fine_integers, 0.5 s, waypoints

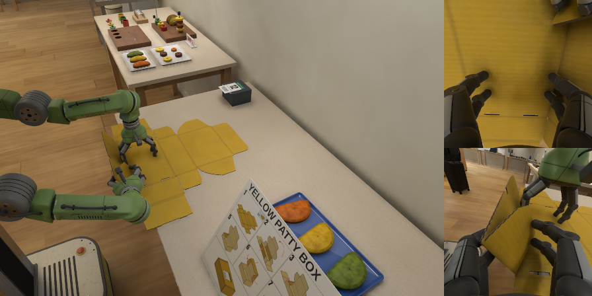R 446 -71 837, 3 94 -34, 98 4 20, 39, tips 18 -25 146, 18 30 146, -18 30 145, -18 -23 145. L 521 42 817, 0 -1 -100, -100 -1 0, 100, tips 18 58 147, 18 -58 147, -18 -57 147, -18 58 147. Base. Camera 428 -913 1618, 33 69 -65, 90 -44 0
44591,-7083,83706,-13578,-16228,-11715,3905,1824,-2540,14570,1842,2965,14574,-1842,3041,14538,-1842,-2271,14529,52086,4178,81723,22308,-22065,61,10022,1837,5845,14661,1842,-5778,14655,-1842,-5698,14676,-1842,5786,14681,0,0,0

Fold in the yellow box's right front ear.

44428,-6937,83572,-13588,-16212,-11700,372,1824,-925,14262,1842,863,14196,-1842,1043,14225,-1842,-562,14099,51881,4223,80489,22181,-21957,-15,10125,1830,5786,14735,1842,-5844,14692,-1842,-6598,14576,-1842,5639,14755,-41,4,1
